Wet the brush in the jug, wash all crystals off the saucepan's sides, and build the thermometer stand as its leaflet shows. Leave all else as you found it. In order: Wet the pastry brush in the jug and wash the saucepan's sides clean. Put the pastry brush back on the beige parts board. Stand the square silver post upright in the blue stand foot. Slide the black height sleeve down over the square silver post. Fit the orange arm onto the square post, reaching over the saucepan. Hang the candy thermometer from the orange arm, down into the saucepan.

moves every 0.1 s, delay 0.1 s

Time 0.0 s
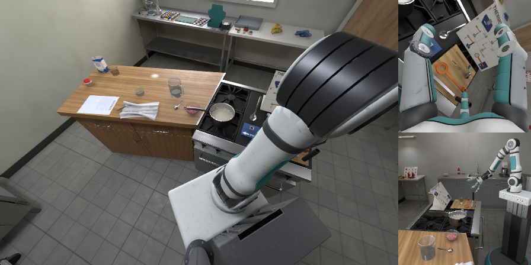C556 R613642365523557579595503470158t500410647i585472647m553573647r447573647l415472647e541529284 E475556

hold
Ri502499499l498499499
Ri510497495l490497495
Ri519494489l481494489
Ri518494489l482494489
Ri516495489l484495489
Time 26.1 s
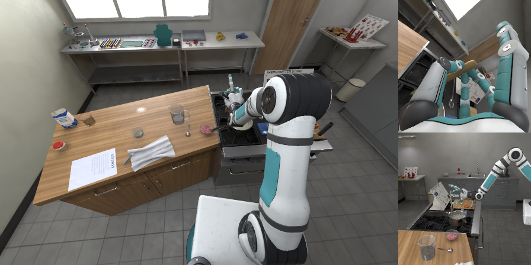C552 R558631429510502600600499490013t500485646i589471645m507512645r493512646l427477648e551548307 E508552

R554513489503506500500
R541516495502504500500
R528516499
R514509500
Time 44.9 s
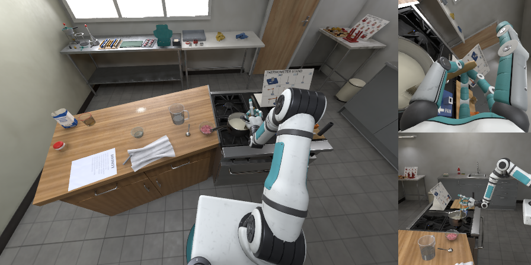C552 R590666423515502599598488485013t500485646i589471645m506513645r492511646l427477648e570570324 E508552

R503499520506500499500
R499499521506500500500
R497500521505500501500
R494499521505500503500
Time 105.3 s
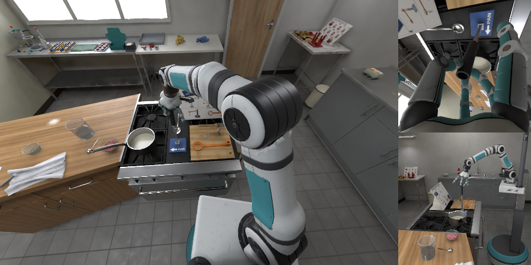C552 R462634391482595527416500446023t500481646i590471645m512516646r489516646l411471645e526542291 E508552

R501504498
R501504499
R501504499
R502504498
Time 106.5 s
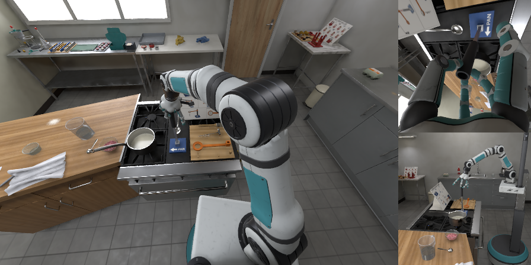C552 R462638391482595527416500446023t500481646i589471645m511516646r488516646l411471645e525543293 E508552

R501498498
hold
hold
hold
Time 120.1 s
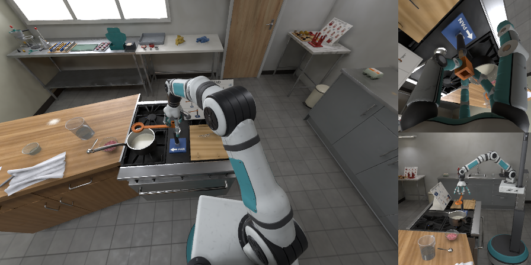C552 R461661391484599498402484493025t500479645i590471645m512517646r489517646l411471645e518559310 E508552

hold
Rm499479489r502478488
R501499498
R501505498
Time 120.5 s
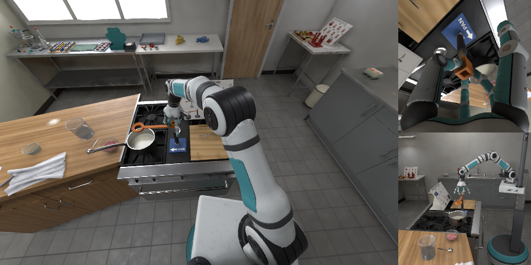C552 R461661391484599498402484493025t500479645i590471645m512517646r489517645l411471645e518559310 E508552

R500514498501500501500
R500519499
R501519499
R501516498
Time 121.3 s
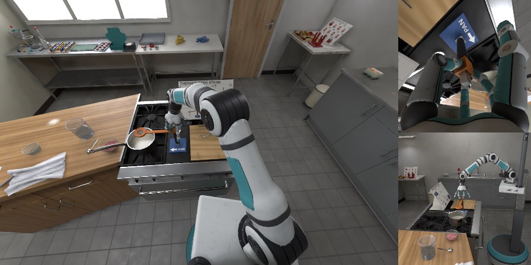C552 R461673390483599499402483493025t500479645i590471645m512517646r489517645l411471645e517563312 E508552

hold
R501499499500500500500t500522488m496482490r505480489
Rt500514493i499501501m499485494r502484493
R501499498t500495503i498501501m510507504r486503504l501500501
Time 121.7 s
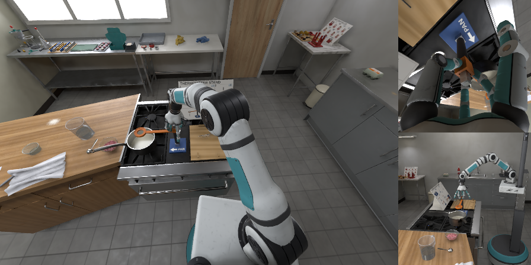C552 R461673391483599499402483493026t500478646i590471645m512517646r489517646l411471645e516563313 E508552

Rt500463507i497501501m527531507r473531507l502501501
Rt500441504i496501501m539552502r461552502l503501502
Rt500446500m530546499r474544500
Rt500467495m519531494r482532494
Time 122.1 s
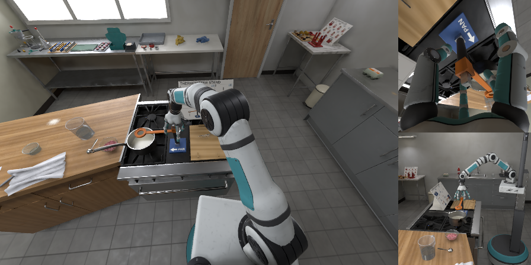C552 R461673391483599499402483493131t500427652i586472646m545559652r456558652l413472646e517563313 E508552

Rt500483495m508514495r491515495
hold
Rt500495498
Rt500501499i499500500r499501499l501500500
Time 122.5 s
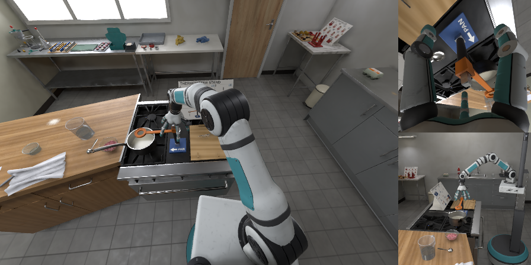C552 R461673391483599499402483493158t500410647i585472647m552572647r448572647l414472647e517563313 E508552

R501487499t500507499i496501500m498497499r502497499l504501500
R501471499t500510500i493502500m496494500r504494500l507502500
R505459500500504500500t500511500i491503500m494492500r506492500l509503500
R511457502498510501500t500509500i490504500m494492500r506492500l510503500
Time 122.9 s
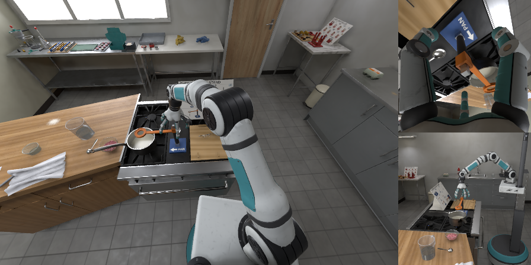C552 R462662391483599499402483496147t500420647i578474647m548567647r451567647l421474647e519559310 E508552

R524472508493523503500t500507500i490504500m494491500r506491500l510503500
R539495514489537505500t500505500i490504500m494492500r506492500l510503500
R547510517487545505500t500504500i489503500m494492500r506492500l510503500
R549513516486547505500t500505500i489503500m494492500r506492500l510503500
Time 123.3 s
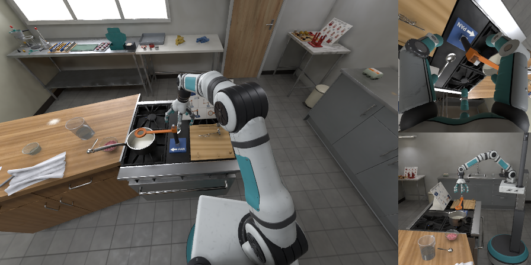C552 R476658397476597496414480546125t500428647i566479647m541557647r459557647l433478647e527557312 E508552

R549513512485547506500t500506500i489503500m494491500r506491500l510503500
R549512511485547506500t500507500i490503500m494491500r506491500l510503500
R550512510484547505500t500508500i496501500m498497500r502497500l504501500
R550511509484546506500t500508500i496501500m498497500r503497500l504502500
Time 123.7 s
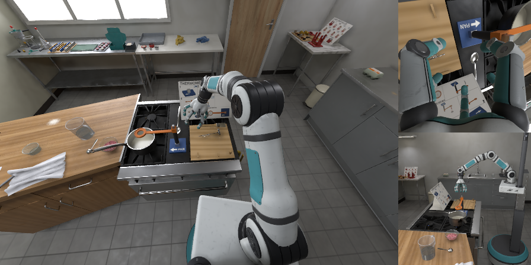C552 R497664402464593495469493595105t500436647i555482647m535548647r465548647l444481647e538558316 E508552

R550511508483546506500t500508500m498497500r502497500l503501500
R550510507483546506500t500501500i492503499m495493499r505493499l508503499
R551510505482546507500t500499500i500501500m500500499r500500499l500500499
R551509503482545508500t500502500i501500500m500500499r500500499l501500500
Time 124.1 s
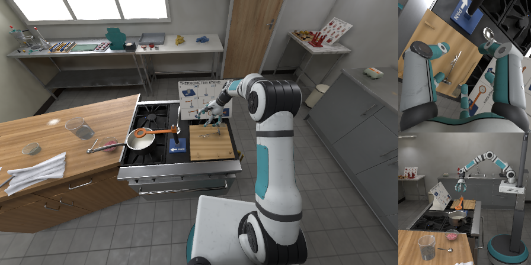C552 R519668406453588501538519591095t500441647i550484646m532543646r468543646l449483646e550559318 E508552

R551511502482544508500m501502500r499502500l498500500
R550513501482543508500
R545520501484538508500
R538530501487530507500
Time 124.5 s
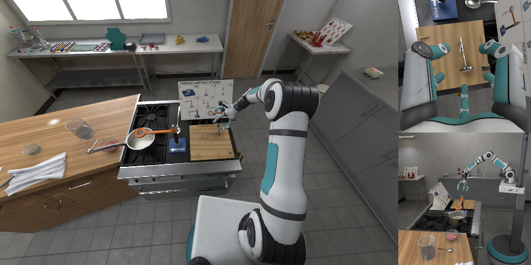C552 R539675408445583511578546542096t500444647i553483647m533545646r467545646l447483647e561562320 E508552

R527539502492519505500
R515542503497508502500
R507539503
R504533503
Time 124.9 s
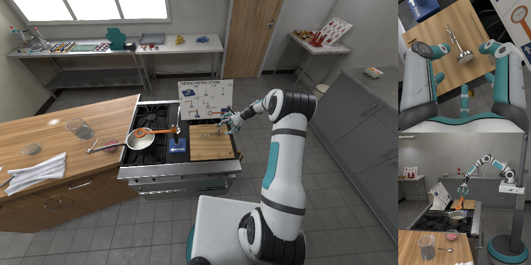C552 R547693409443581514581553524096t500444647i553483647m533545646r467545646l447483647e567573326 E508552

R503520500
R502507499
hold
hold
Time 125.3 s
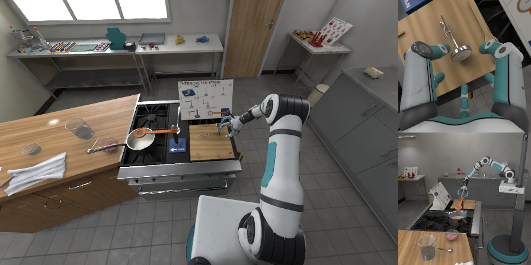C552 R548699410444581514582552525096t500444647i553483647m533545646r467545646l447483647e567577328 E508552

hold
hold
R500499499
hold
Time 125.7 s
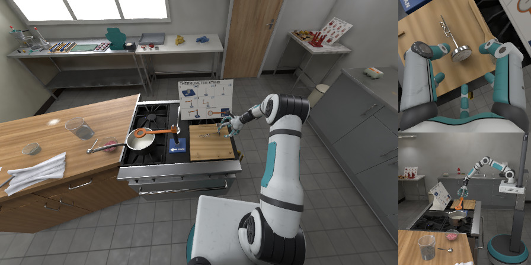C552 R548699410444581514582552525096t500444647i553483647m533545646r467545646l447483647e567577328 E508552

R500499499
hold
hold
Rt500484499i499500500m494491500r506491500l501500500
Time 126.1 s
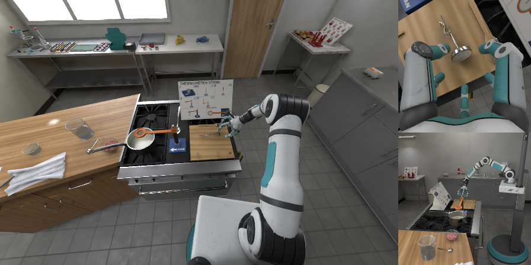C552 R548699410444581514582552525096t500444647i553483647m533545646r467545646l447483647e567577329 E508552

Rt500491502m497495503r503495503
Rm496495503r504495503
Rt500497502m496495502r504495502
Rt500494501m495493501r505493501
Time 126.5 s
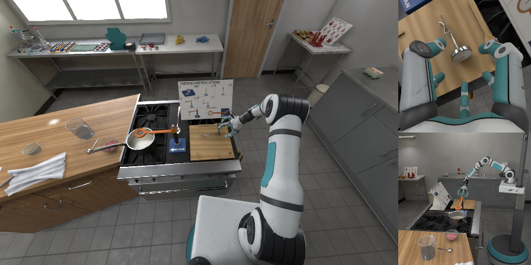C552 R548699410444581514582552525093t500434649i552483647m529539649r471539649l448483647e567577329 E508552

Rt500492500m494492500r506492500
Rt500492500m494492500r506492500
Rt500493500m494491499r506491499
Rt500493500m494491499r506491499
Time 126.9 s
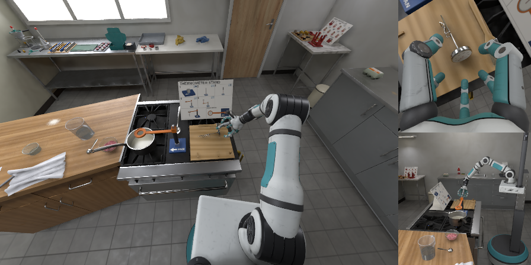C552 R548699410444581514582552525084t500424649i552483647m522530649r478530649l448483647e567577329 E508552

Rt500493499m494491498r506491498
Rt500493499m494491498r506491498
Rt500493499m495493498r505493498
R499500499t500493499
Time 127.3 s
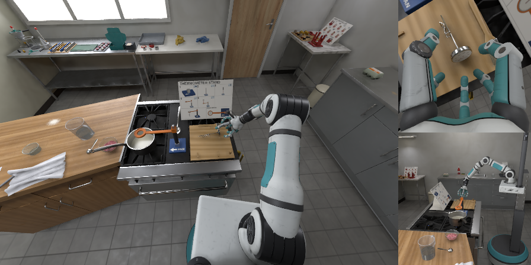C552 R548699410444581514582552525074t500415648i552483647m515520647r485520647l448483647e567577329 E508552

R494507500t500493498
R490514501t500493498
R488516502
R489514502500500500500
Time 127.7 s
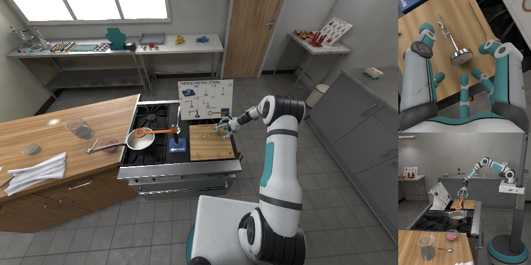C552 R544704411444581514582552525077t500406646i552483647m514518647r486518647l448483647e566581331 E508552

R491512501
R493510500
R496505499
hold
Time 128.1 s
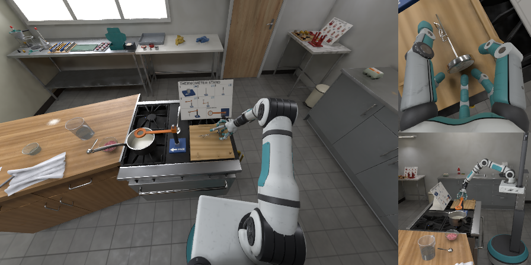C552 R541709411444581514582552525077t500406646i552483647m514518647r487518646l448483647e564584332 E508552

hold
R501499499
Ri489504500l511503500
Ri494502502l506502502
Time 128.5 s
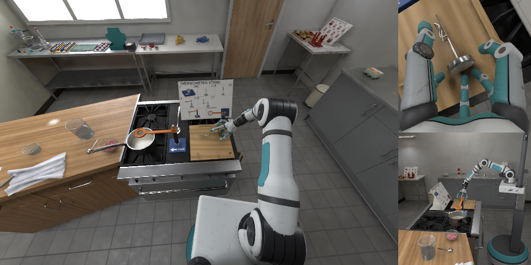C552 R541709411444581514582552525077t500406646i551484647m514518647r487518646l449484647e564584332 E508552

Ri494502502l506502502
Ri493502502l506502502
Ri491503501l508503501
Ri490503500l509503500
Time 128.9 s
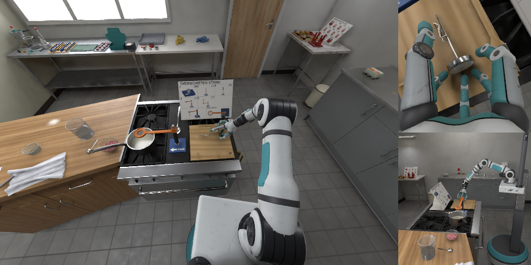C552 R541709411444581514582552525077t500406646i542487649m514518647r487518646l458486649e564584332 E508552

Ri490503499l510503499
Ri489503499l510503499
Ri489503498l510503499
Ri489503497l511503498
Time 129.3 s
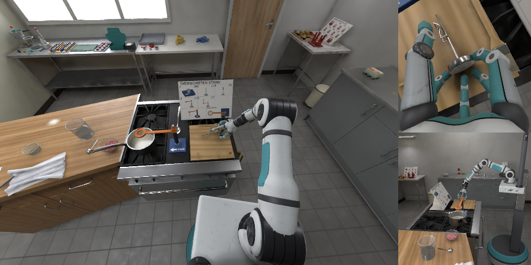C552 R541709411444581514582552525077t500406646i535489649m514518647r487518646l463489649e564584332 E508552

Ri489503497
hold
hold
R500486499
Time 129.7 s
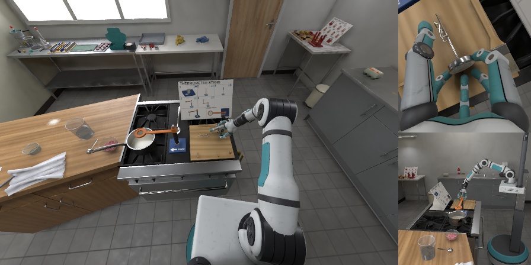C552 R541708411444581514582552525077t500406646i535490649m514518647r487518646l464489650e564584332 E508552

R499472500
R494461502502497499500
R488457503504494498500
R477453506508490497500
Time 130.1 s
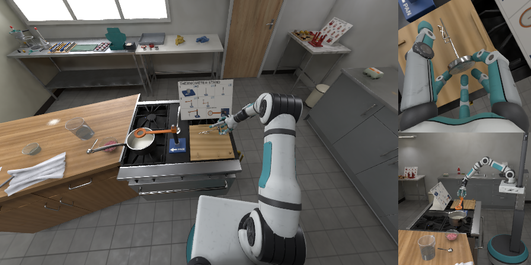C552 R538694413444582514581550530077t500406646i535491649m514518647r487518646l463490650e561574328 E508552

R468452507511486496500
R464452506512484495500
R464452505512485496500
R464452502512485496500
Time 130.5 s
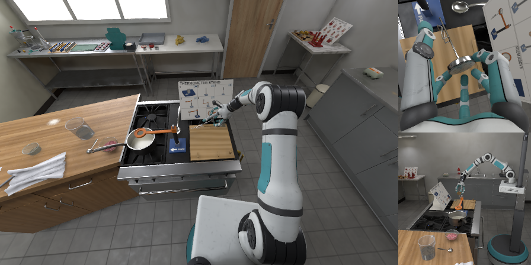C552 R523673416447583517575537555077t500406646i535491649m514518647r487518646l463490650e553563321 E508552

R463452499512485496500
R463452497512485496500
R464452495512485497500
R463452493512485497500
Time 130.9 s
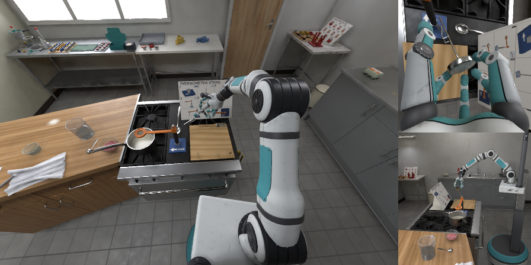C552 R506652415448583520561520576077t500406646i535491649m514518647r487518646l463490650e546553312 E508552

R462454491513485496500
R460457489514483496500
R457460487515481496500
R454465486516480496500
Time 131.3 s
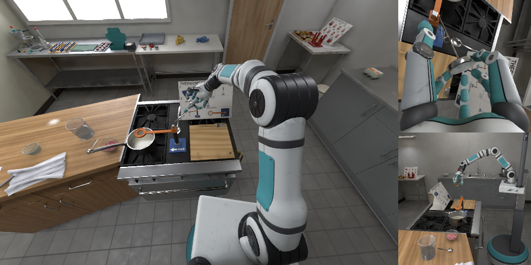C552 R488633412448582524540498592077t500406646i535491649m514518647r487518646l463490650e540546303 E508552

R452469485518479495500
R449474484519477495500
R447480484520475494500
R447487485520475494500
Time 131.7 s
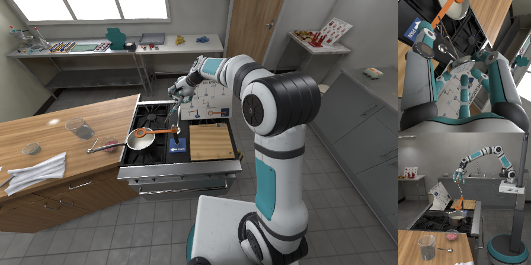C552 R465622406446579529505469595077t500406646i535491649m514518647r487518646l463490650e534543296 E508552

R447492484520476494500
R448497484520476495500
R449500483520476495500
R450501481520477494500
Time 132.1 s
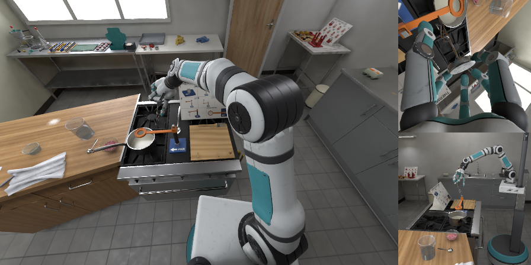C552 R441621399442575531468443576077t500406646i535491649m514518647r487518646l463490650e526544295 E508552

R450501479520477494500
R451503478519478495500
R454505478518481496500
R462510482513486497500
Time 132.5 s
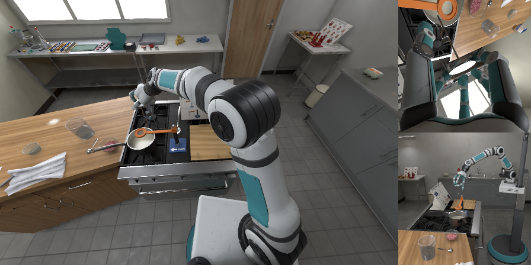C552 R419623390438571533442430542077t500406646i535491649m514518647r487518646l463490650e518546293 E508552

R471514488508492498500
R479516494
R485515497
R494509498
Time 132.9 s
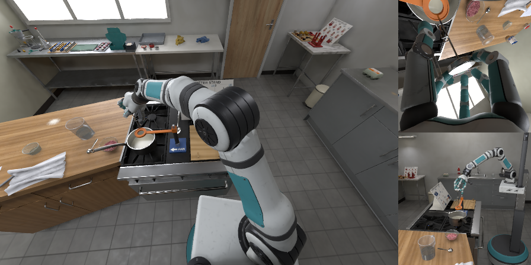C552 R408630388437570533438429533077t500406646i535491649m514518647r487518646l463490650e512551295 E508552

hold
R502498498
hold
hold
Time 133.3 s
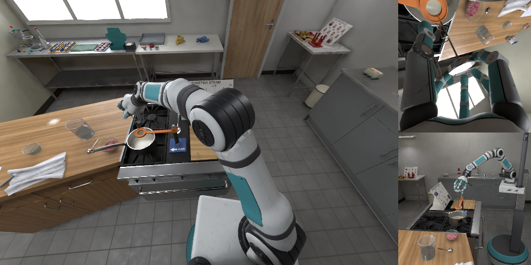C552 R407631388437570533438428533077t500406646i535491649m514518647r487518646l463490650e512551296 E508552

hold
hold
hold
hold
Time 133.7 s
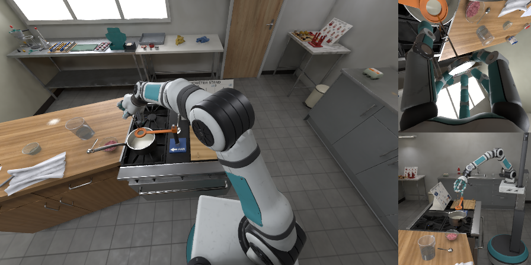C552 R407631388437570533438428533077t500406646i535491649m514518647r487518646l463490650e512551296 E508552

hold
R502498498
hold
hold
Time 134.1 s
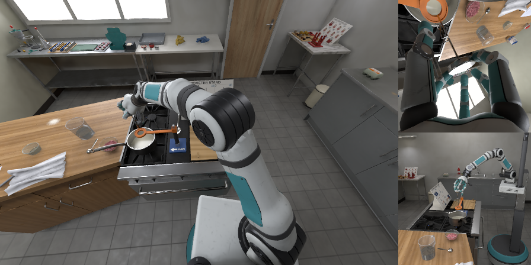C552 R408631387437570533438428533077t500406646i535491649m514518647r487518646l463490650e512551295 E508552

hold
R500511495501499500500
R499524493
R499533495
